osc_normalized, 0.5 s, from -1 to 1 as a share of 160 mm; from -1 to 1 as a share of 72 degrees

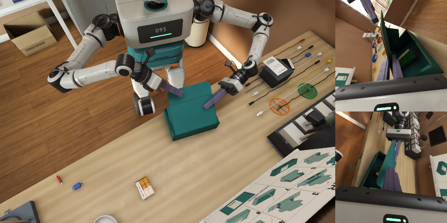R 439 7 229, 24 73 -64, 82 20 53, 0. L 482 123 139, 34 -88 -33, -68 1 -73, 9. Base. Camera 844 -153 929, -43 11 -90, 26 97 0

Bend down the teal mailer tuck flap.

[-0.053, 0.597, 0.008, -0.031, 0.014, 0.006, 1.00, 0.000, 0.000, 0.000, 0.000, 0.000, 0.000, 1.00, 0.000, 0.000, 0.000]
